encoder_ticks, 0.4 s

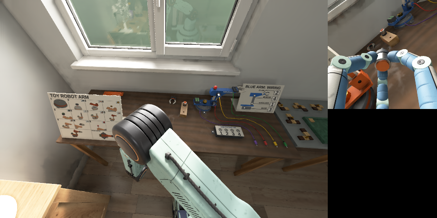R joints -56 53 118 -96 92 -33, 381 225 116, 88 -47 -12, -32 -38 -87, 20, tips 0 -17 146, 16 9 146, -16 10 146. Torso joints 202. Base. Camera 52 215 724, 63 4 -78, 6 -100 0
1406,2651,3393,957,3089,1674,20,0,-17,146,16,9,146,-16,10,146,202,0,0,2048

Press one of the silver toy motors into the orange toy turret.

1390,2704,3448,812,3144,1854,5,0,7,131,-15,-9,123,15,-9,123,202,0,0,2048
